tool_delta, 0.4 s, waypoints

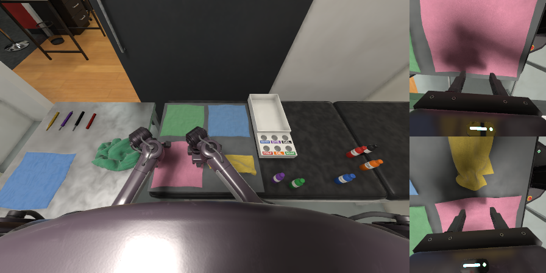R -28 683 288, 1 100 0, -1 0 -100, 56. L -239 683 284, 0 100 -1, -1 -1 -100, 55. Base. Camera 749, 0 85 52, 100 0 0

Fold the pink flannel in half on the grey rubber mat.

R501501546 L500500545 B500500500
